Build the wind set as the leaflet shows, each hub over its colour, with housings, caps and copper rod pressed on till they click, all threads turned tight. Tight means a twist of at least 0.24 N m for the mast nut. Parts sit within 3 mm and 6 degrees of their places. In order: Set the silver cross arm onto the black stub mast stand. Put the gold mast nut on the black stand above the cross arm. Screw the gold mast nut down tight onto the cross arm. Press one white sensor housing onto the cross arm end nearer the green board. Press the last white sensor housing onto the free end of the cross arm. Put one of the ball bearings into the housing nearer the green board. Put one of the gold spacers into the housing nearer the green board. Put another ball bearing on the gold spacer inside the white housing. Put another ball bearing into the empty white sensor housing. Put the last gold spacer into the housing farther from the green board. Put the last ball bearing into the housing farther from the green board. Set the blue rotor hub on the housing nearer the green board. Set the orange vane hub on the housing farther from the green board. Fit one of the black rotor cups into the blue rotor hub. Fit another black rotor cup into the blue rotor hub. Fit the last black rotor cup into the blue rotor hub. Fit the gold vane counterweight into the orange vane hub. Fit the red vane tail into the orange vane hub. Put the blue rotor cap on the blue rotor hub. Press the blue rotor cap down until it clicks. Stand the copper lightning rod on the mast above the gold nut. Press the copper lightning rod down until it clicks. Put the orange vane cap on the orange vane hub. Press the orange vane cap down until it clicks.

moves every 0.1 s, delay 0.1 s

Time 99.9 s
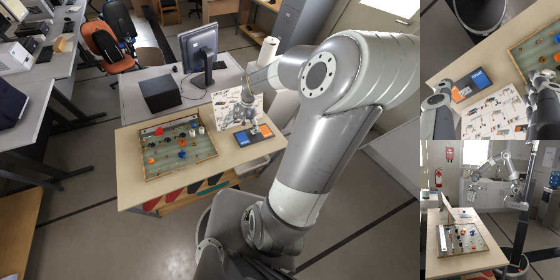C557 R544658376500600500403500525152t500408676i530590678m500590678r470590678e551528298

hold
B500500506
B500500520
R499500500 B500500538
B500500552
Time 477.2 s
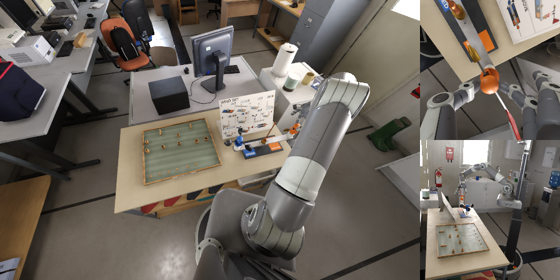C557 R644677396499600500527500596041t500465676i530597676m500530678r470595676e587565327

Ri500515491r500516491
Ri500520487m500502500r500517491
Ri500518487r500516490
Ri500513490r500514490
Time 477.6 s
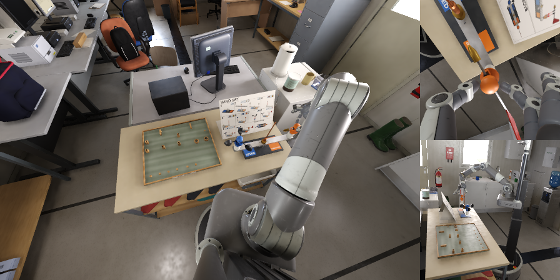C557 R644677396499600500527500596044t500465676i530613666m500532678r470610668e587565327

Ri500508493r500512491
Rt500501500i500506495m500498500r500509493
R500496500t500504500i500503497m500494500
R500490500
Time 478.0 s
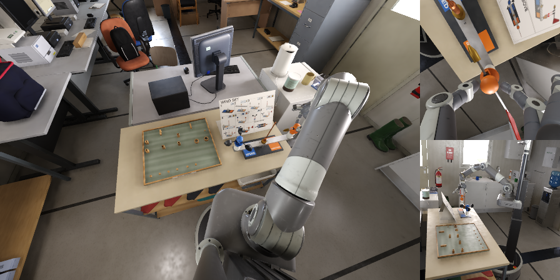C557 R644677395499600500527500596044t500465676i530624657m500532678r470624658e587565327

R500486500t500504500m500494500
R499486500t500504500m500494500
R499491500t500504500m500494500
R500496500t500504500m500494500
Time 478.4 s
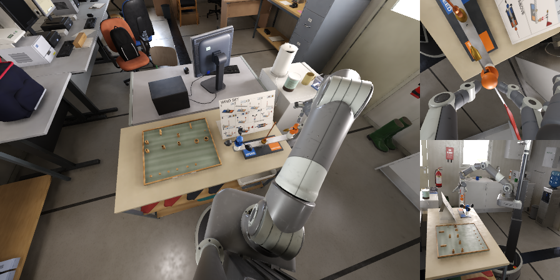C557 R643672396500600500527500596032t500470676i530624657m500525678r470625657e587563326

Rt500504501m500494500
Rt500504501m500494500
Rt500505500m500494500
Rt500506500m500494500
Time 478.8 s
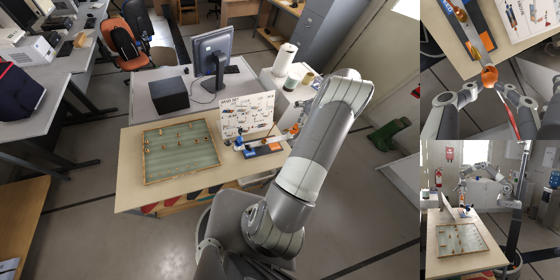C557 R644671396499600500527500596020t500474676i530624657m500518678r470625657e586562326

Rt500506500m500494500
Rt500506500m500494500
Rt500506500m500494500
Rt500506500m500495500
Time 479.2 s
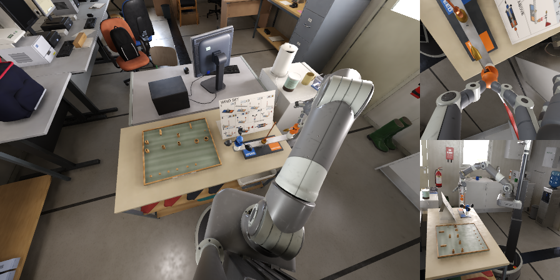C557 R644671396499600500527500596007t500481676i530624657m500511679r470625657e587562326

R500504500t500506500
R500508500t500506500
R500510500t500506500
R500513499t500502499m500499500
